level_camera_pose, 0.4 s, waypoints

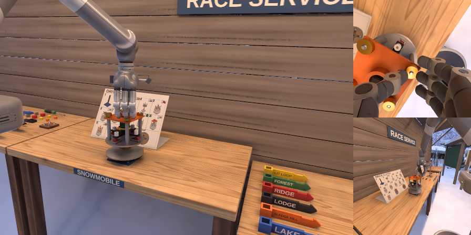R -198 253 949, 0 100 0, 6 0 -100, 14, tips 0 -20 176, 30 18 178, 0 17 178, -30 18 178. Base. Camera 496, 1 27 96, 100 -5 0
R451563487500600500506500400014t500500500i500500500m500500500r500500500 B500500500

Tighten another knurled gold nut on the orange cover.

R451563487500600499583500444014r500500501
